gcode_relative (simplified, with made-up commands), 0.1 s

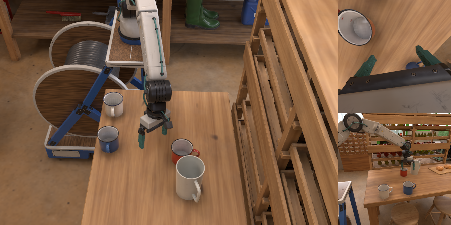R 358 -788 894, -8 -14 -99, -69 -71 15, 110. Camera 394 -1707 2012, 2 69 -73, 100 1 3

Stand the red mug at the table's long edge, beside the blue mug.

G91 G1 X15.2 Y0.5 Z0.8 A1.4 B1.4 C3.9 S110.0
